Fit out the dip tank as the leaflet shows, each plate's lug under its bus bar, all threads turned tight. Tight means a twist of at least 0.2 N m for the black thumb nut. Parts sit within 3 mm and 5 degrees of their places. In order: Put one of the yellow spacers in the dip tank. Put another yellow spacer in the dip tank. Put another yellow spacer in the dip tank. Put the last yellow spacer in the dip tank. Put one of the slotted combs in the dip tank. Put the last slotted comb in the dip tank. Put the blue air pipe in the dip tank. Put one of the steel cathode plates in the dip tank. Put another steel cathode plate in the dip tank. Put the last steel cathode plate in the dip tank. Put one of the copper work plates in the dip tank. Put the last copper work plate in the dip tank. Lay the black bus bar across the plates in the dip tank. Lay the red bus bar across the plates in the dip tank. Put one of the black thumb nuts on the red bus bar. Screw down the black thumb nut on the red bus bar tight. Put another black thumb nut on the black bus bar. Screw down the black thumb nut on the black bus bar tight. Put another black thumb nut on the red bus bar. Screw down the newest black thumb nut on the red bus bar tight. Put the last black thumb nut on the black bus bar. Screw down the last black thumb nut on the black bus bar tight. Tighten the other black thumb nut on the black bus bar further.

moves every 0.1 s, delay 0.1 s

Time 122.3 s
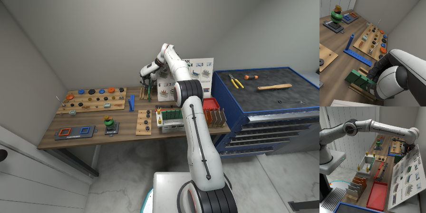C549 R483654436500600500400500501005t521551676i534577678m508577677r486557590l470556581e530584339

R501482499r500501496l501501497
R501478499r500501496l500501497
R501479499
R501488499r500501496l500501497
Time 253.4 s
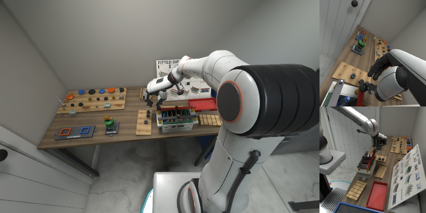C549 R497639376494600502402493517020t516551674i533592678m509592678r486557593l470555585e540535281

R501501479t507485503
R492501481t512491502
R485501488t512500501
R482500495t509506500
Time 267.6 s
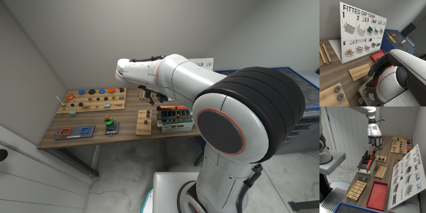C549 R498632378501600501586499551034t521539676i534594678m509594677r486557593l470556584e528535277

R469518503500511501500
R474529499500507501500
R485539499500504501500
R494545499
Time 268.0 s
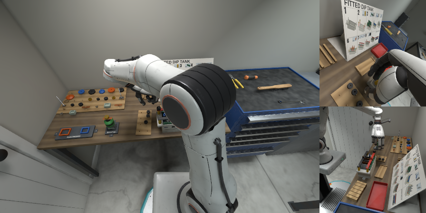C549 R485639381501600500593499536034t521539676i534594678m509594677r486557594l470555585e517541289

R500546498
R502538498
R502527499
R501514499
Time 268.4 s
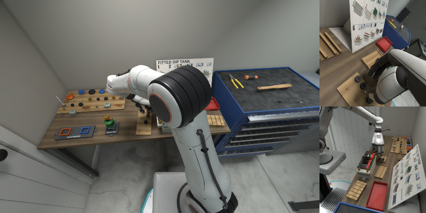C549 R483659381500600500594500535034t521539676i534594678m509594677r486557594l470555585e511545295

R501505498500500500500
hold
hold
R502504500
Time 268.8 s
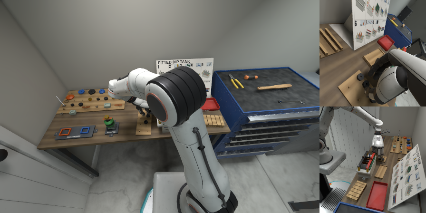C549 R483663380500600500594500535034t521539676i534594678m509594677r486557594l470555585e510546296

R502510500
R501513499
R501513499
R502512499
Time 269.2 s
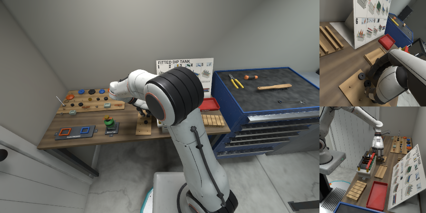C549 R483666381500600500594500535034t521539676i534594678m509594677r486557594l470555585e509547297

R502510499t500502500i500499500m500498500
R502505499t500504500i500497500m500496500
hold
Rt500504500i500497500m500496500
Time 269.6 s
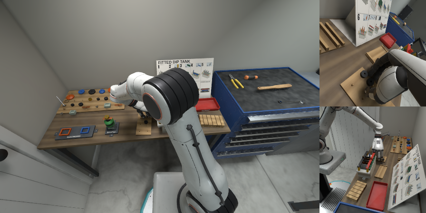C549 R483670381501600500594499534031t521540676i534593678m509592677r486557593l470555585e508549299

Rt500504500i500497500m500496500
Rt500505500i500497500m500496500
Rt500505500i500496500m500496500
Rt500506500m500496501
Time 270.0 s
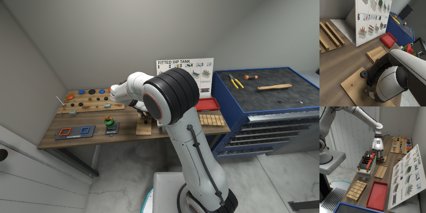C549 R483670381500600500594500535025t521542677i534590678m509588678r486557593l470555585e508549299

Rt500506499i500496500m500496500
Rt500502499i500496500m500495500
Rt500503499i500501500m500499499
Rt501512497i499497499m500496498r500501499l500501498
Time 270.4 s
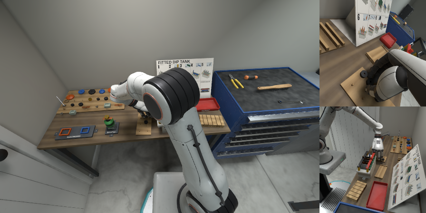C549 R483670381500600500594500534018t521545677i534586678m509584678r486557593l470555585e508549299

Rt502522494i498494498m500492496r500500496l501500496
Rt503527491i498489496m499488495l501501496
R502499500r500500496l501501496
R502492500t502524492i498488496r500500496l501501496
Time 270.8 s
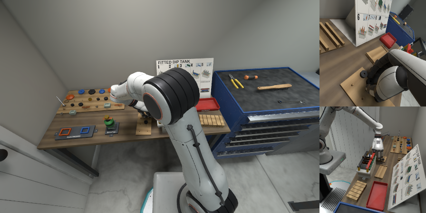C549 R483670381500600500594500535016t522548676i533586678m509584678r486557590l470556581e508549299

R502480500r500501496
R501463499r500501496l500501497
R501451499r499501496l500501497
R501446497500496501500
